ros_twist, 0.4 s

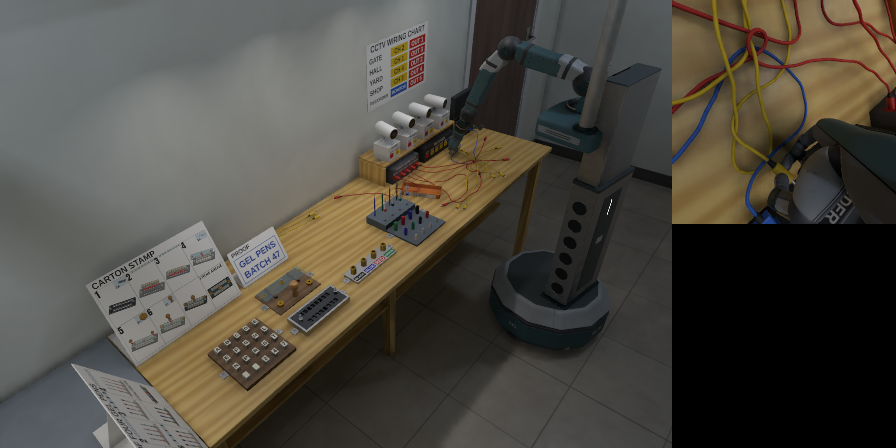R 613 114 23, 55 -46 -70, -12 78 -61, 0, tips 18 36 105, 19 56 108, 6 44 63. Base. Camera -896 1890 1243, 67 -45 -59, -59 -80 -6

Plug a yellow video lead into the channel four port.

twist: {linear: {x: 0.022, y: -0.019, z: -0.007}, angular: {x: -0.20, y: 0.36, z: 0.26}}
gripper: {position: 0.000}
thumb: {thumb_x: 0.000, thumb_y: 0.000, thumb_z: 0.000}
index: {index_x: 0.000, index_y: 0.000, index_z: 0.000}
middle: {middle_x: 0.000, middle_y: 0.000, middle_z: 0.000}
cmd_vel: {linear: {x: 0.000, y: 0.000}, angular: {z: 0.000}}
